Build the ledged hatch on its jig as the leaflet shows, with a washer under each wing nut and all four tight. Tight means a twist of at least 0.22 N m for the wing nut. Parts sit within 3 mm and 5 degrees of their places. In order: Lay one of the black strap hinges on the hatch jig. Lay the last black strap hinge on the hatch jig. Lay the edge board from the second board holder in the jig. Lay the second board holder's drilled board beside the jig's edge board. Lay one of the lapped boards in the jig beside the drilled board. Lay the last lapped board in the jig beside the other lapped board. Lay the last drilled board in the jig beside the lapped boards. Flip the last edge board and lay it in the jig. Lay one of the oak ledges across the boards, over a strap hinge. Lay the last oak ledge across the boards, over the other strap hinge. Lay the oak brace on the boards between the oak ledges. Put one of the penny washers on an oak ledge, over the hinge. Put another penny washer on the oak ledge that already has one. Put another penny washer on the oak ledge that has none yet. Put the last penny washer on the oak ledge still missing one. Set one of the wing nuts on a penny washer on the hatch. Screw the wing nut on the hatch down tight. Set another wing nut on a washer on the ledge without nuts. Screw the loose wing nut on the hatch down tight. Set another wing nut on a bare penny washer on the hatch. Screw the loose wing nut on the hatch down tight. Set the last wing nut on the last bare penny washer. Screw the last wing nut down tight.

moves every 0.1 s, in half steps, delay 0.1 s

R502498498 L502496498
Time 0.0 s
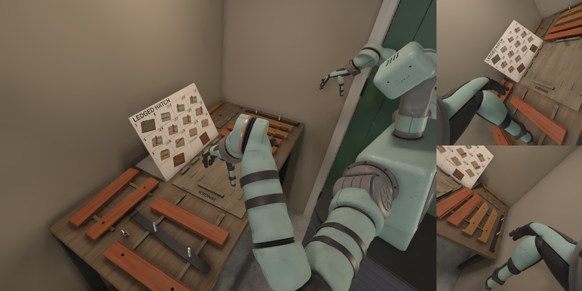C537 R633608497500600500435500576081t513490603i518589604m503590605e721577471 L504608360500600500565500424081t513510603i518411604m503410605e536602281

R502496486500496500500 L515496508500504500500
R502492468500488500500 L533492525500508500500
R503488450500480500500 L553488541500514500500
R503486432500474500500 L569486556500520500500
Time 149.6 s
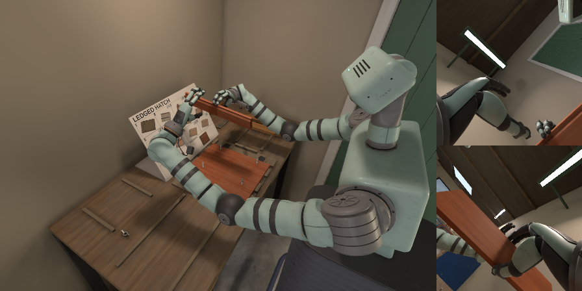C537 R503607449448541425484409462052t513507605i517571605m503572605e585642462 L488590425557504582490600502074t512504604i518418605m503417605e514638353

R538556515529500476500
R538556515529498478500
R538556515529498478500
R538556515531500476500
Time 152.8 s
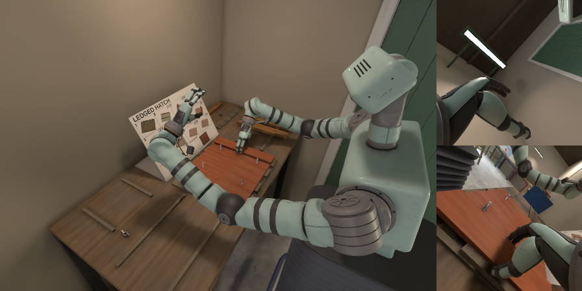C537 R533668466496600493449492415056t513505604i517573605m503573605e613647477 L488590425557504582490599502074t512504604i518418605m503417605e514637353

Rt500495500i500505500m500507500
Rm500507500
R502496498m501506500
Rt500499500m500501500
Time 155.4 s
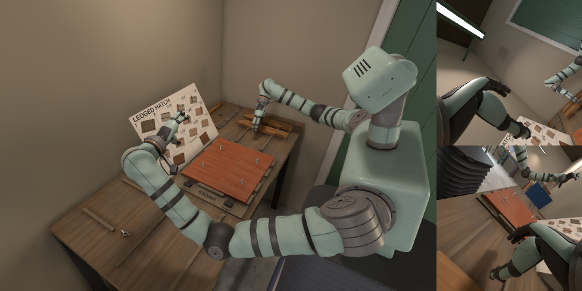C537 R555660503498600497448497415064t513501604i517577605m503578605e626632489 L474602403528554579474584452074t512504604i518418605m503417605e505637327

R535504553504500499500 L474520452469484508500
R520520529 L472522454469484508500
R509514511 L472520454469486506500
R502502500 L474520454467486506500
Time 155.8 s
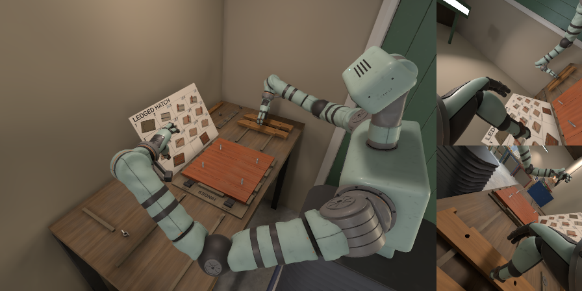C537 R565661518499600499448499415064t513501604i517577605m503578605e626628490 L466609391513575564477565428074t512504604i518418605m503417605e502633316

L474520454467484506500
L472520454467482504500
L472522454467484502500
L472522456467484502500e494474487
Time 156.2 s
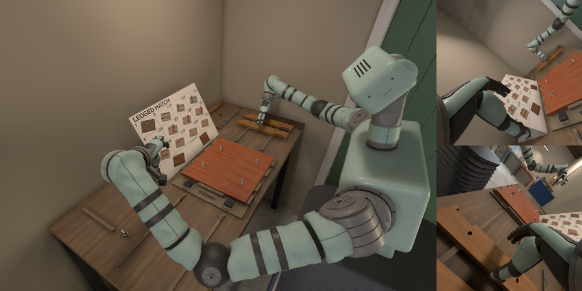C537 R565662518500600500448500415064t513501604i517577605m503578605e626628490 L459615380504590544485544412074t512504604i518418605m503417605e501627307

L472522456467484502500e495476491
L472522456468484500500
L474522456468484500500
L473522458468484498500
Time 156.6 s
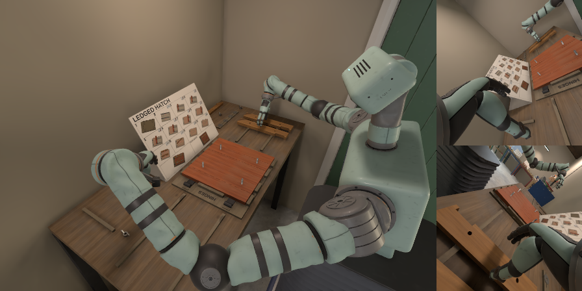C537 R565662518500600500448500415064t513501604i517577605m503578605e626628490 L453620371500597524494524403074t512504604i518418605m503417605e500621304

L478516467474488499500
L487510476482492500500
L494502487
L499498494498498500500
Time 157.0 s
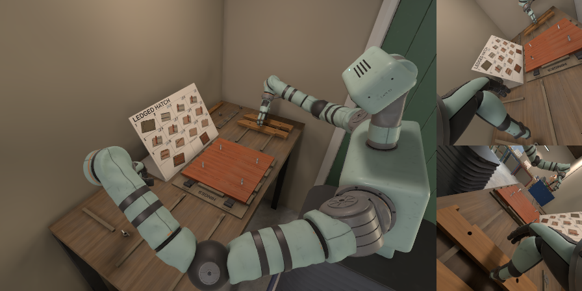C537 R565662518500600500448500415064t513501604i517577605m503578605e626628490 L447626362500600502505502400074t512504604i518418605m503417605e499616303

L502498498
hold
hold
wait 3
L502498498
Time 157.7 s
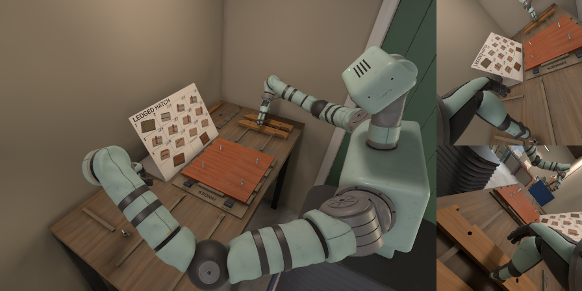C537 R565662518500600500448500415064t513501604i517577605m503578605e626628490 L447626361500600501506501400074t512504604i518418605m503417605e499616303

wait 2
R502512500500502500500
R502528502
R502532502
R502528502
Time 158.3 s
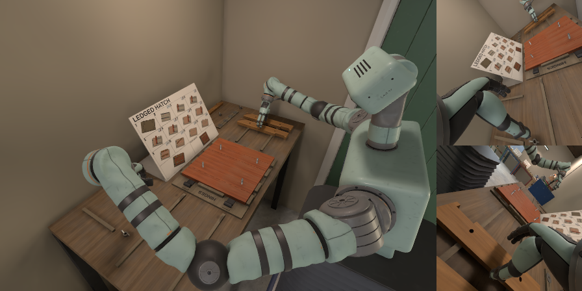C537 R565666519500600500447500415064t513501604i517577605m503578605e625630490 L447626361500600501506501400074t512504604i518418605m503417605e499616303

R502524498
R503520496
R502510498
hold
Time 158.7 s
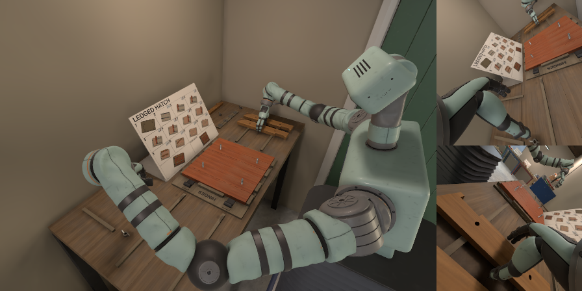C537 R565672519500600500447500415064t513501604i517577605m503578605e624633488 L447626361500600501506501400074t512504604i518418605m503417605e499616303

hold
Rt500503500i500497500m500497500
Rt500505500i500495500m500495500
Rt500505500m500495500
Rt500505500i500495500m500495500
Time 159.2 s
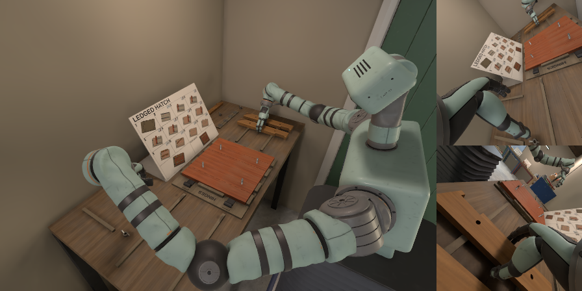C537 R565672519500600500447500415058t513504604i517574605m503575605e624633488 L447626361500600501506501400074t512504604i518418605m503417605e499616303

Rt500505500i500495500m500495500
Rt500505500i500495500m500495500
Rt500504500i500495500m500495500
Rt499500500i501500500m500495500
